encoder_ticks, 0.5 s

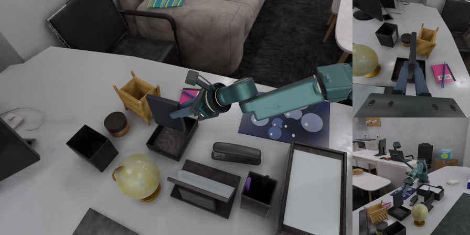R joints -19 51 63 -49 24 -118, 558 91 158, 79 -5 -62, -7 -100 -1, 15. Camera 318 453 682, 35 -51 -78, -92 -37 -17
1830,2625,2770,1486,2320,704,15

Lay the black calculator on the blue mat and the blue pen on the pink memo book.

1876,2519,2800,1818,2393,812,0
